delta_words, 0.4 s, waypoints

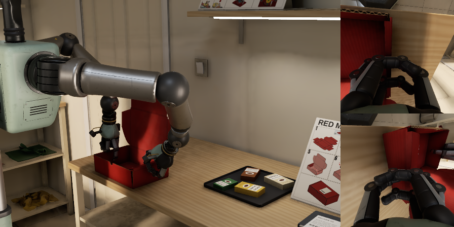R -90 630 1657, -45 73 52, -47 -69 55, 26, tips 0 1 132, 23 -22 97, 0 44 145, -23 -22 97. L -286 632 1878, -10 99 11, -64 -15 76, 27, tips 0 -1 135, 23 20 90, 0 -46 146, -23 24 92. Base. Camera 685, -1 24 97, 100 3 0

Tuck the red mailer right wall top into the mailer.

R down 1 away 1 tipnear 13 tipright 11 close 17t500506493i500500500m500499500r500499499 L left 1 down 5 tipaway 0 close 1t500500500i500499502m500500501r500499501 B500500500
